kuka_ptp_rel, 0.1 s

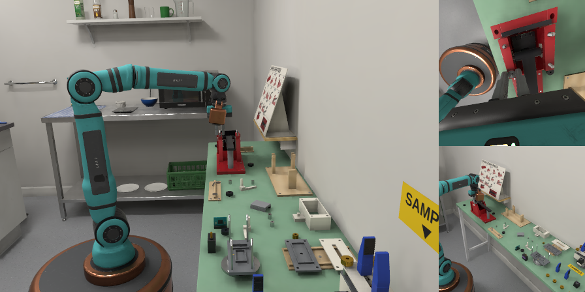R joints -34 -8 104 1 83 113, 491 289 141, 0 2 -100, 98 18 0, 17. Camera 761 -1204 490, -17 95 -26, 98 17 -3

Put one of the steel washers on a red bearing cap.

PTP_REL {A1 0.03, A2 -0.03, A3 0.14, A4 0.00, A5 -0.11, A6 -0.03}
GRIP(0.4)
